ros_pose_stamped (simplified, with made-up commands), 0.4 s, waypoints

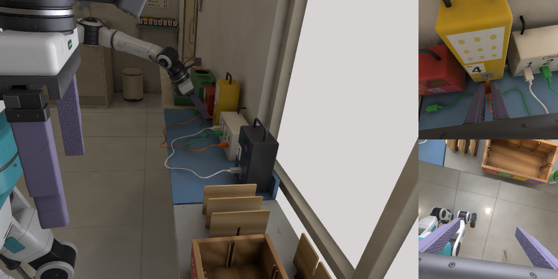R 301 -360 278, 0 0 -100, 0 -100 0, 128. L 664 322 57, 58 -5 -82, -8 -100 0, 13. Base. Camera 378 -673 488, 26 85 -46, 96 -25 8
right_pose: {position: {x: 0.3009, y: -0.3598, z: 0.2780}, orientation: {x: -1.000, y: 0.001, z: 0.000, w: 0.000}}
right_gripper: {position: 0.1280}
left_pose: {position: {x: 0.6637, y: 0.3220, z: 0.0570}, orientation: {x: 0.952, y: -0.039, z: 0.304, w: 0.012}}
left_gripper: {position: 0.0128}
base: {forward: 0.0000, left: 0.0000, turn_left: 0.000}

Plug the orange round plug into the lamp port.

left_pose: {position: {x: 0.6733, y: 0.3209, z: 0.0568}, orientation: {x: 0.953, y: -0.039, z: 0.300, w: 0.012}}
left_gripper: {position: 0.0000}
